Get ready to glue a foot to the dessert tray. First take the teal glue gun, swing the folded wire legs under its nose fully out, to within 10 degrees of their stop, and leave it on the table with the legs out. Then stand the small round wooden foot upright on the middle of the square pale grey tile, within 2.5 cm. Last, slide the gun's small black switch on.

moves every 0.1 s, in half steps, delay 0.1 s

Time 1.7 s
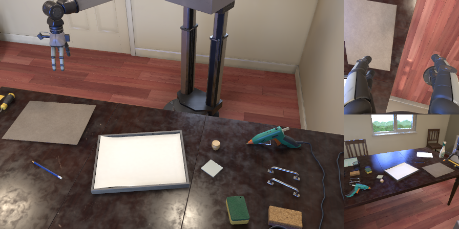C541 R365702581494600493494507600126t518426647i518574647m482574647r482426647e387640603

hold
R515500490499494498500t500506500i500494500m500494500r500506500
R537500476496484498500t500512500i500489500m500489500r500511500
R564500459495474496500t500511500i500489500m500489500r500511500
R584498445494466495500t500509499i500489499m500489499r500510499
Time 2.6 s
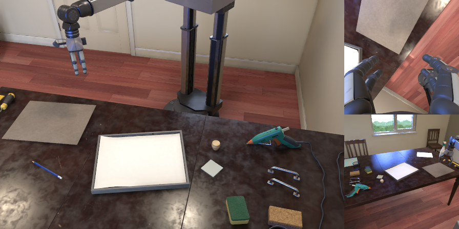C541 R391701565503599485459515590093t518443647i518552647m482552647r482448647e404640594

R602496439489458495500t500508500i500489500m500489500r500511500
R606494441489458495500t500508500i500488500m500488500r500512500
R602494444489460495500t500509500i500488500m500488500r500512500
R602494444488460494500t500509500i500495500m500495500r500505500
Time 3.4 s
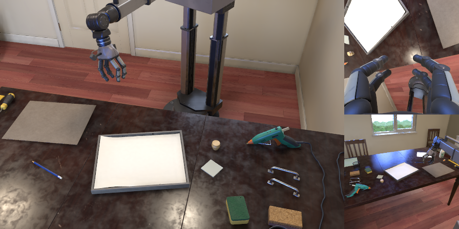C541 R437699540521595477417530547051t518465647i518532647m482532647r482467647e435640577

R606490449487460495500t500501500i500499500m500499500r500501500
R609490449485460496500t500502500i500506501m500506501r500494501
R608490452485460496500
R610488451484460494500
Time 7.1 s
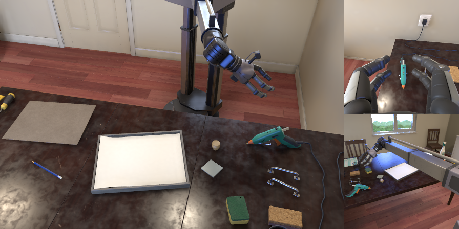C541 R587676491581558495494500400048t518468646i518532647m482532647r482468647e536640519

R500500500
R500506500
R500516500e500516500
R500526500e500526500
R500534500e500534500
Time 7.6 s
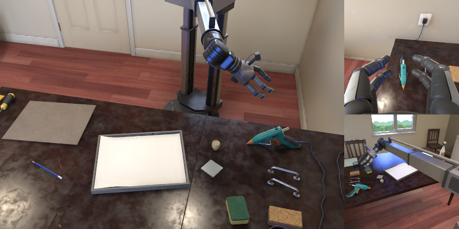C541 R587678491581558495494500400048t518468646i518532647m482532647r482468647e536642519

R500544500e502540499
R500552500e503544498
R500558500e504544499
R500554500e504544499
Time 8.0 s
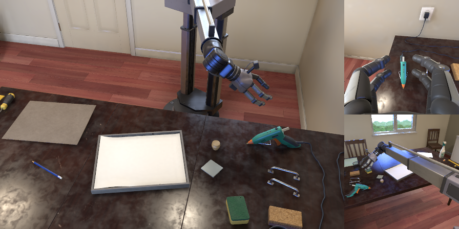C541 R587688491581559495494500400048t518468646i518532647m482532647r482468647e536650519

R500550500e502544499
R500552500e502544499
R500550500e502544499
R500550500e500544500
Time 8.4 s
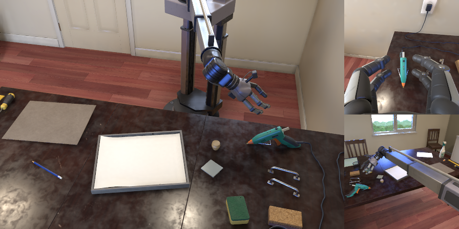C541 R587698491580560495494500400048t518468646i518532647m482532647r482468647e537660519

R500550500e499544498
R500550500e500544500
R500552500e502544499
R500552500e502544499
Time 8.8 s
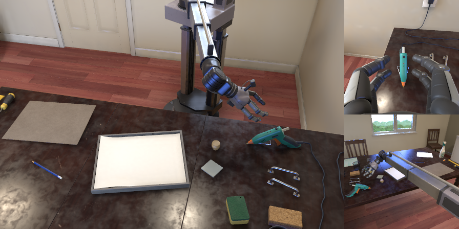C541 R587708491580559495494500400048t518468646i518532647m482532647r482468647e537670519

R500550500e500546500
R500550500e500544500
R500552500e500544500
R500550500e500544500
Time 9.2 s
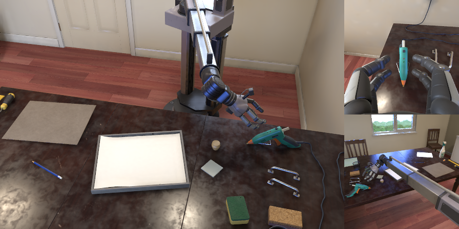C541 R587718491580560495494500400048t518468646i518532647m482532647r482468647e537680519

R500550500e499546498
R500550500e499544498
R500548500e500544500
R500544500e497544500
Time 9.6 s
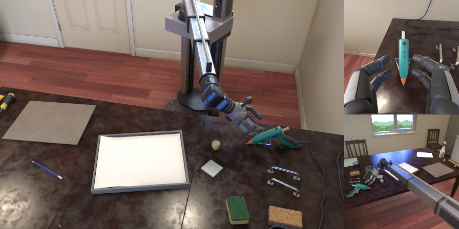C541 R587728491580559495494500400048t518468646i518532647m482532647r482468647e537690519

R500534500e494540499
R500524500e497528500
R500510500e499512498
hold
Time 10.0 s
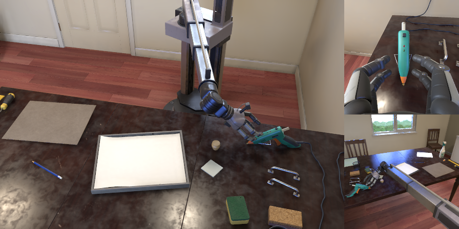C541 R587735491581558495494500400048t518468646i518532647m482532647r482468647e536699519

hold
hold
R502502499
R512504496
R524506493500500503500
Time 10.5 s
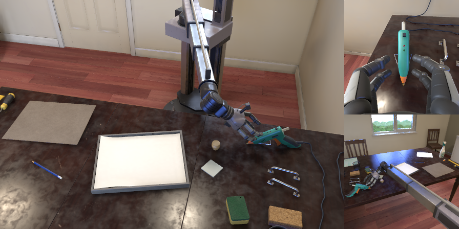C541 R587735491581558495494500400048t518468646i518532647m482532647r482468647e536699519

R539508489499500506500
R549508489500500507500
R554512493501500509500
R555516495501500509500
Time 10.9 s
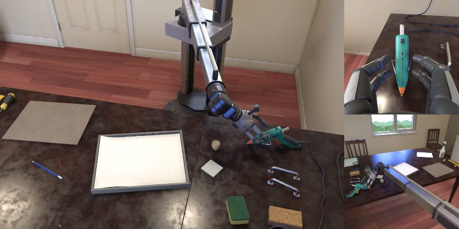C541 R596737489579561495494500400048t518468646i518532647m482532647r482468647e544699518

R546524496500500514500
R539532496502500520500
R523534498502500523500
R512532499501500522500r500501500
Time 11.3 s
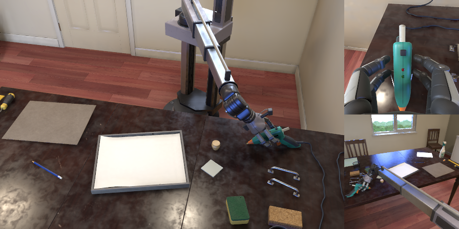C541 R605741489572569496494500400048t518468646i518532647m482532647r482467647e557699516

R504526499501500519500
R500522500502500516500
R498516501501500512500
R500510500500500507500
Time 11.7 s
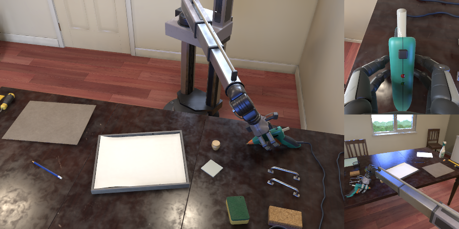C541 R606748489560580497494500400048t518468646i518532647m482532647r482467647e564699516

R500506500501500504500r500502500
hold
hold
hold
R496494498498500494500m500498500
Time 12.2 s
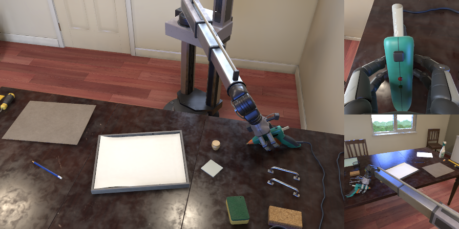C541 R606749489558581497494500400048t518468646i518532647m482533647r482468646e566699516

R492484499497500485500
R480478502499498481500
R467478506500498483500
R459486505r500499500
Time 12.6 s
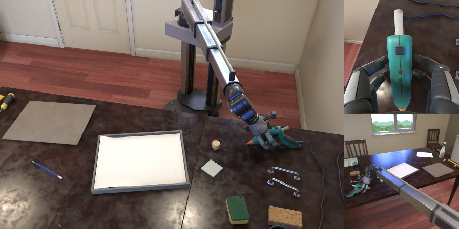C541 R604746489564576496494500400048t518468646i518532647m482532647r482469647e561699516

R461498504499500498500m500501500r500499500
R467506502501500504500
R474510501500500507500
R487506499
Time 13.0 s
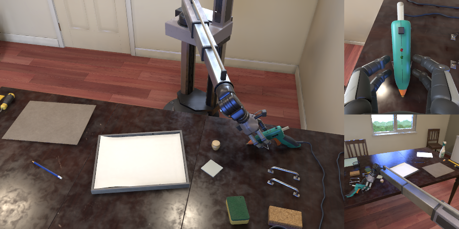C541 R596745490567575497495500400048t518468646i518532647m482532647r482468647e552699517

R496502501
hold
hold
Rt500509500i500491500m500510500r500489500
Ri500491501m500512500r500487500
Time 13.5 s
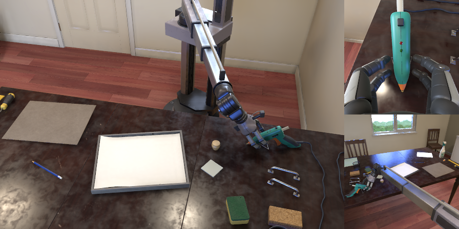C541 R594746490565576496495500400048t518468646i518532647m482532647r482468647e551699517

Ri500490501
Ri500490500
Ri500489499
Rt500503500i500489498
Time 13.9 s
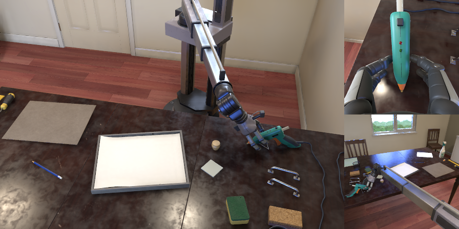C541 R594746490565576496495500400032t518476647i518523648m482543647r482456647e551699517

Rt500505500
Rt500507499
Rt500509498
Rt500510497
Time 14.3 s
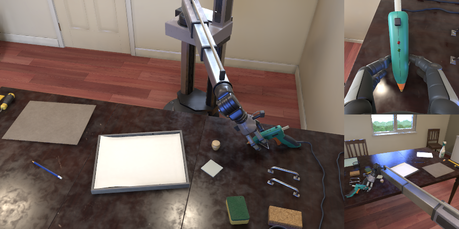C541 R594746490565576496495500400029t518476648i518520648m482544647r482456647e551699517

hold
hold
hold
R504490499500500493500
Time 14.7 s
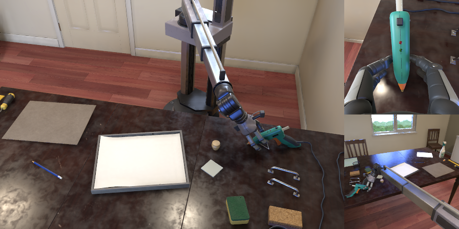C541 R594746490565576496495500400028t518478647i518522649m482544647r482456647e551699517

R512480499498500484500
R519466499498500477500
R529454499499500471500
R530448498497500468500
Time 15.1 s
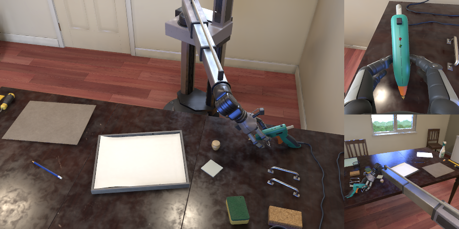C541 R597740490574567496494500400028t518478647i518522649m482544647r482456647e550699517

R533446498497500468500
R538444498497500468500
R544444496498500470500
R551446495498500470500
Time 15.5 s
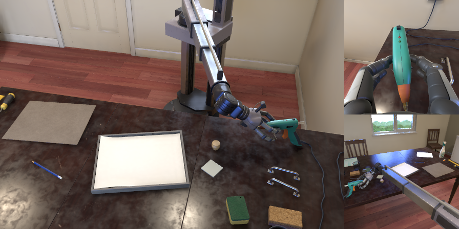C541 R605729489587548495494500400028t518478647i518522649m482544647r482456647e549699517

R554450496499500474500
R545460497499500478500
R535470497498500484500
R519484499
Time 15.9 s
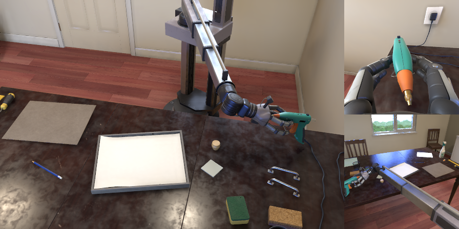C541 R616719489594533495495500400028t518478647i518522649m482544647r482456647e554699517

R507494500
hold
hold
Rt500498500m500491500r500508500
Rt500497500m500489502r500512501
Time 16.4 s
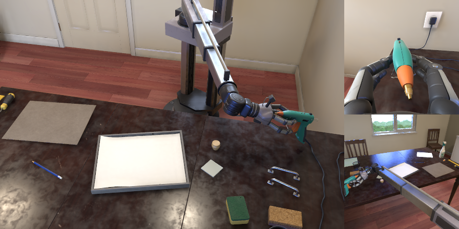C541 R618718488595531495495500400028t518479647i518522649m482544647r482456647e556699517

Rt501497499m500491502r500509502
Rm500491502r500509502
Rt501505498m500490500r500510501
Rt500510498m500489500r500511500
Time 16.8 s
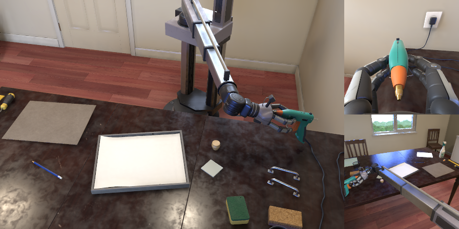C541 R618718488595530495495500400029t519472647i518517648m482534649r482466649e556699517

Rt500514498m500488499r500512499
Rt499517498m500488499r500513499
hold
hold
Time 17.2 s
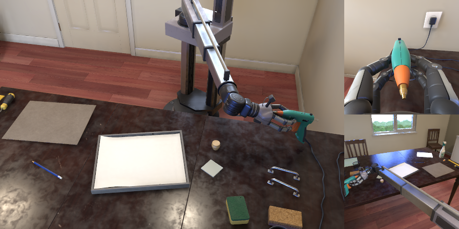C541 R618718488595530495494500400028t519478647i518521648m482524649r482479648e556699517

Rt500498499m500487498r500512498
Rt500496497r500512497
R498500501t500495496
R491506501500500503500t500499496i500493498m500490498
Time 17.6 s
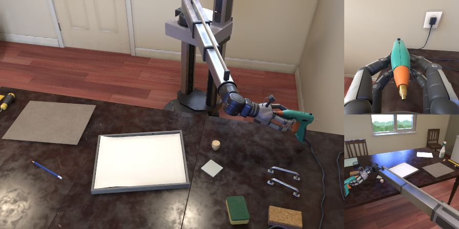C541 R618718488595530495495500400029t518475647i518520648m482522649r482482649e556699517

R480512502502500506500t500503498i500495499m499491498r499511497
R468522503503500510500t500508500i501497499m499492498r499511497
R461530504502500516500
R460534502501500519500
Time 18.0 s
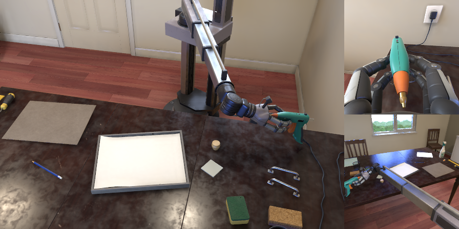C541 R613721489593536495494500400029t518474645i518518648m482520649r482487647e553699517

R462536502502500520500i500495498r500505498
R465538503501498522500i500493498m499494499r500502500
R468540503502498523500m499494499
R471542501502500523500m499495499r499500500
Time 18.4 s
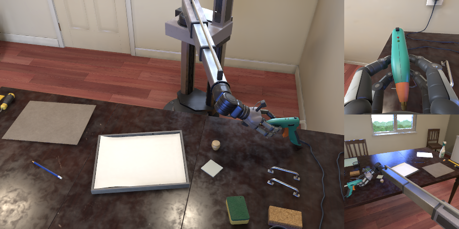C541 R605728489588548495495500400028t518476646i518520648m482516648r482491646e549699517

R471544501501502526500m498496499r499502499
R477540502503500525500m498497500r499504499
R481536501502500523500
R491530501501500519500m500496499
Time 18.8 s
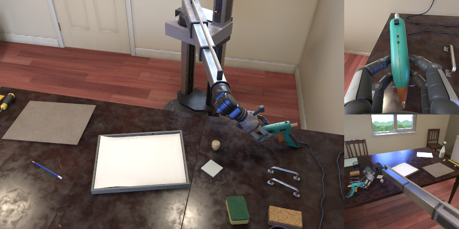C541 R599738490577564496495500400027t518476645i518519648m482514648r482490647e549699517

R501524502502500516500i500495499m500494498
R509516499501500512500i500496499
R512510499500500507500t500501500i501498500
R507504500i501498500
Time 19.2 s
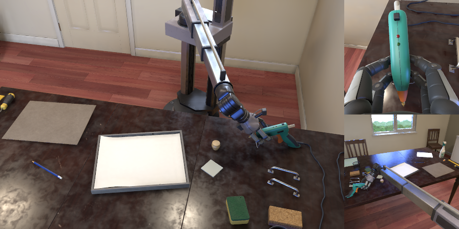C541 R599742490571570497495500400023t518478645i518517647m482514648r482490647e552699517

Rt500499501i501499500m500495499
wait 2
Rm500498499r500502499
Rt500500499i500500501m500500499r500501500
Rt500499500i500501500m500501500r500499500
Rt500498500i500502500m500502500r500499500
Rt500497501i500503500m500502500r500498500
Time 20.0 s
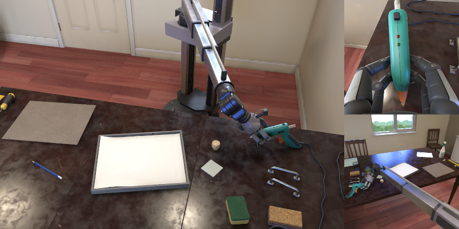C541 R599742490571571497495500400024t518478645i518517648m482515648r482489648e553699517

Rt500496501i500504500m500503500r500497500
Rt500488501i500513500m500512499r500487499
R500500500t500484501i500520499m500523497r500478499
Rt500488501i500521498m500523496
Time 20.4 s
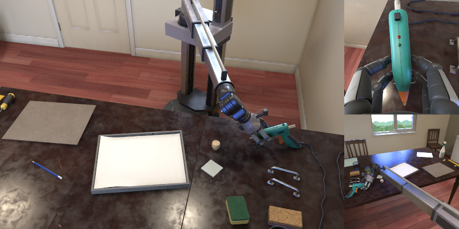C541 R599743490570571497495500400033t518472646i518521647m482520648r482484648e553699517

Rt500495500i500516498m500518496
R500500500t500501500i500510498
Rt501503500i500506499m500503499r500499500
Rt501504500i500503500m500499500
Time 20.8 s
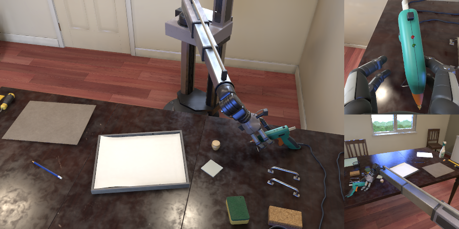C541 R599743490570571497495500400063t518461646i518540645m482544644r482466647e553699517

Rt500503500i500500501m500496501
Ri500499501m500494501
Ri500498502m500493502
Ri500497502m500492502
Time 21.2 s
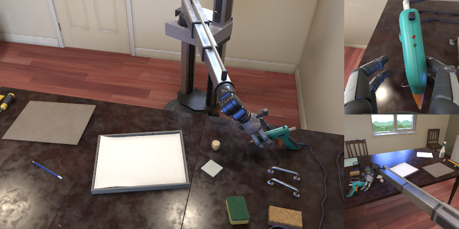C541 R599743490570571497495500400059t518465646i518540645m482542645r482466647e553699517

Rm500493501
Ri500498501m500493500
hold
Ri500499500m500496500
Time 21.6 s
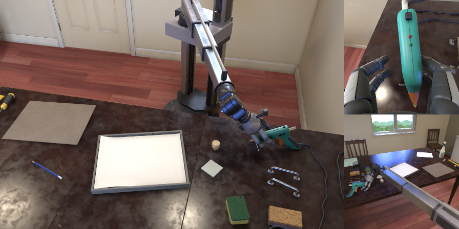C541 R599743490570571497495500400054t518465646i518535647m482535647r482466647e553699517

Rm500497500
Ri500501500
hold
Rm500499500
R500502500
R500504500500500503500i500502500m500500499
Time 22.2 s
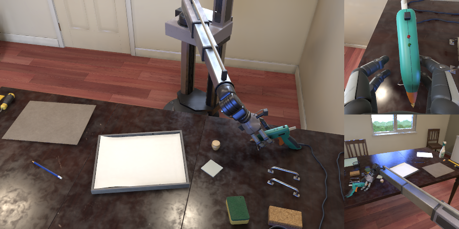C541 R599743490570571497495500400053t518465646i518533647m482533647r482466647e553699517

R500510500499500506500
R499514498500500510500
R499514496500500510500i500502500m500501500
R499510491501500509500
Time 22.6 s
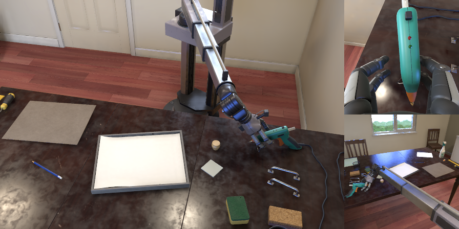C541 R599745489567574496495500400053t518465646i518534647m482533646r482466647e555699517

R501506487i500500499
R502502486i500499500
R502498486
R500496490499500498500
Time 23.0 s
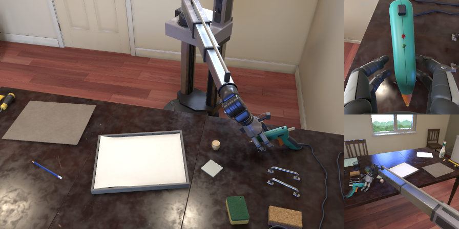C541 R599746487565576497495500400054t518465646i518535646m482534646r482466647e557699514

R501496494
R500498497
hold
hold
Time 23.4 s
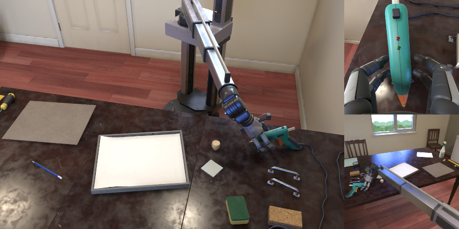C541 R599745486565576497495500400053t518465646i518534647m482534646r482466647e556699513

hold
R491484501499500488500t500495500i500505500m500506500r500495500
R477468502498500477500
R451454503498500470500
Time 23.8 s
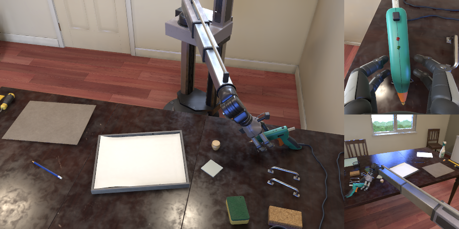C541 R599744485568574496495500400055t518464646i518535647m482535646r482465647e555699513

R428450502498504467500m500502500
R415462505498518477500
R411480507499534488500
R424496510500546497500
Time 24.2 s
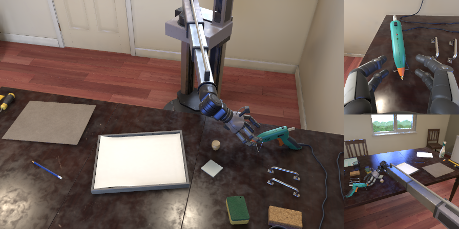C541 R583734486581558488486500401063t518460646i518539647m482539646r482461647e535699516

R431502507500550500500
R438504510500550503500
R437506508500550503500
R440504509501550502500
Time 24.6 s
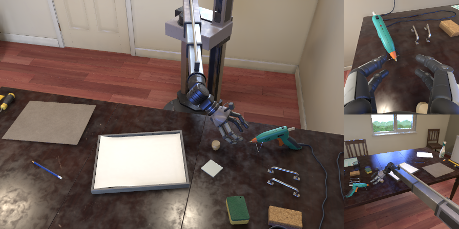C541 R568735487571558461451500413063t518460646i518539647m482539646r482461647e525699534

R440504509501550502500
R435502509501550502500
R433502509500548503500
R437502508500542503500
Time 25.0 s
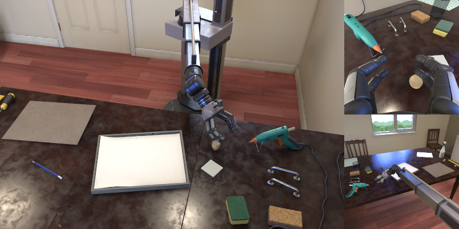C541 R553735487552559438423501436063t518460646i518539647m482539646r482461647e523699549

R450500506500530500500
R470500502500518500500
R490502500
hold
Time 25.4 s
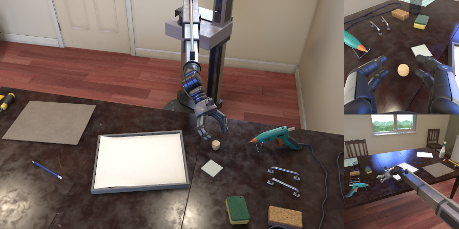C541 R544735488539559429413500451063t518460646i518539647m482539646r482461647e521699556

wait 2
R500500500
R502504496501500502500t500505500i500495500m500495500r500505500
R503510488504500502500
R508518480511500505500t500505500i500495500m500495500r500505500
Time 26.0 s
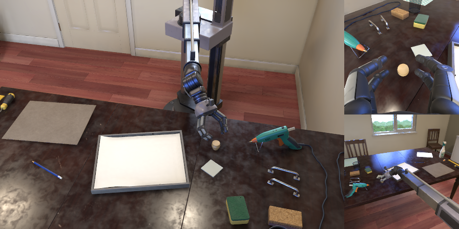C541 R544736488539560430413500452061t518461646i518538647m482539646r482461647e522699556

R510528476516500508500t500504500i500494499m500494500r500506499
R509530479519500509500t500510498i500485497m500485497r500515497
R507530485519500509500t500501500i500501500m500500501r500500499
R503526493515500507500t500498501i500504501m500504501r500496501
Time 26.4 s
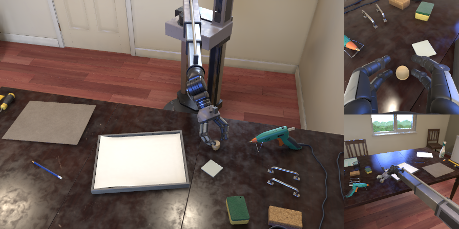C541 R546742483535570437413500452040t518471645i518527645m482527645r482473645e525699548

R500518497510500507500
R499512498506500505500
R500504500504500502500
hold
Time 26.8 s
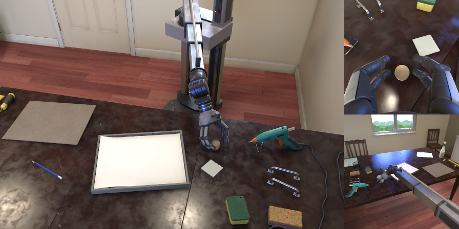C541 R546745483532575442413500451050t518467647i518533647m482533647r482467647e527699543

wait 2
Rt500506500i500494500m500494500r500506500
Rt500511500i500489500m500488500r500511500
Rt500506498i500492498m500491498r500509498
Rt500502500i500499500m500499500r500502500
